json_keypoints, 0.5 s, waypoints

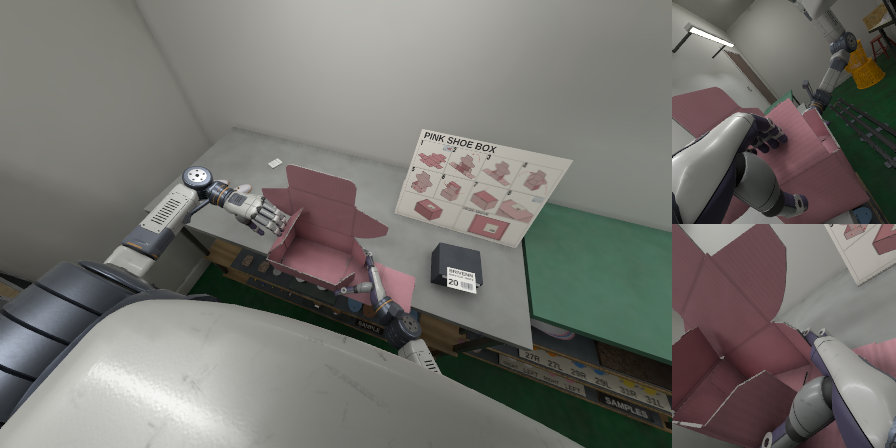R 374 94 894, 2 99 -15, 100 -1 5, 96, tips 13 -23 118, 21 130 107, 4 130 108, -13 131 105, -32 129 77. L 372 326 989, 0 -54 -84, 1 84 -54, 71, tips 15 -4 125, 21 -89 126, 4 -90 125, -12 -90 121, -27 -88 109. Base. Head 21 56. Camera 114 25 1532, 53 20 -82, 35 -94 0
{"right": {"points": [371.9, -25.0, 911.5, 316.2, 94.3, 890.8, 432.0, 93.1, 896.8], "thumb": [13.4, -23.2, 118.1], "index": [21.5, 130.2, 106.9], "middle": [4.0, 130.3, 107.9], "ring": [-12.9, 130.9, 104.6], "little": [-32.0, 129.0, 77.4]}, "left": {"points": [371.7, 391.0, 1089.7, 372.0, 364.8, 964.1, 371.0, 288.2, 1012.9], "thumb": [15.0, -3.7, 124.7], "index": [21.4, -89.4, 125.5], "middle": [4.3, -89.8, 125.2], "ring": [-12.3, -90.2, 121.4], "little": [-26.7, -88.1, 109.4]}, "base": [0.0, 0.0, 0.000], "head": [0.359, 0.971]}

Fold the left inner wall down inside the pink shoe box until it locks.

{"right": {"points": [367.4, -26.1, 889.2, 312.3, 95.0, 880.7, 428.3, 92.0, 878.6], "thumb": [13.4, -21.3, 118.7], "index": [21.6, 130.2, 106.7], "middle": [4.0, 130.4, 107.7], "ring": [-12.8, 130.9, 104.5], "little": [-35.7, 128.9, 77.2]}, "left": {"points": [372.8, 317.7, 1071.6, 372.9, 334.0, 944.3, 372.4, 245.5, 965.4], "thumb": [15.0, -3.6, 124.7], "index": [20.9, -90.3, 125.4], "middle": [4.3, -90.0, 125.2], "ring": [-12.3, -90.8, 121.3], "little": [-27.6, -91.3, 108.3]}}
